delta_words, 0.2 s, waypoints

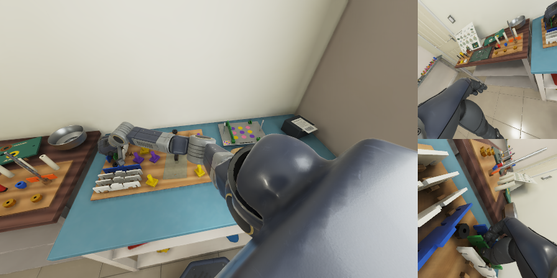R -456 562 487, -14 86 48, -98 -5 -20, 1, tips 15 39 125, 24 55 125, 7 55 125, -10 41 65, -21 40 58. L -495 319 -194, 0 100 0, 79 0 -62, 96, tips 15 12 123, 21 -106 124, 4 -106 125, -13 -107 122, -28 -104 102. Base. Head -52 44. Camera 602, 0 70 72, 100 0 0

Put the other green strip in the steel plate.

R right 1 up 3 close 1t502518493i498493497m499492496r500500498l501500497 L right 0 tipaway 0 B500500500
